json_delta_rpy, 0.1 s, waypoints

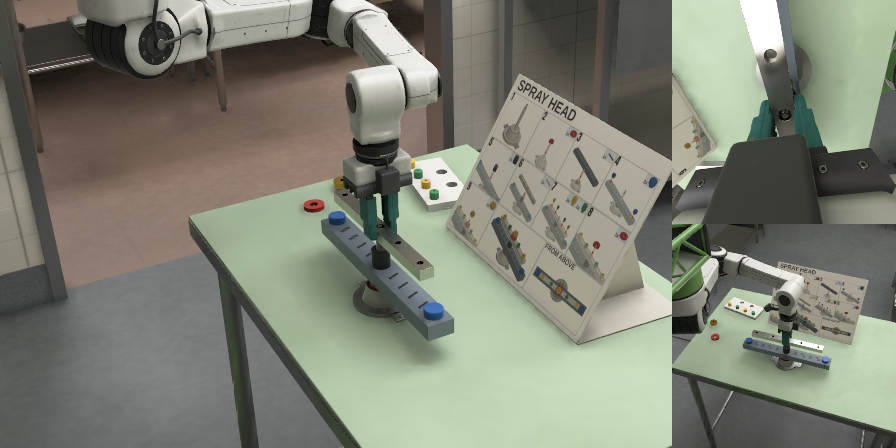R 619 -219 136, 0 0 -100, -100 0 0, 24. Base. Camera -1 -1540 935, 34 81 -47, 91 -41 -6

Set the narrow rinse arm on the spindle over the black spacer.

{"arm": {"position": {"x": 0.2, "y": 0.1, "z": -21.7}, "rotation": {"roll": 0.0, "pitch": 0.0, "yaw": 0.1}, "grip": 0.13}, "base": {"forward": 0.0, "left": 0.3, "turn_left": 0.0}}
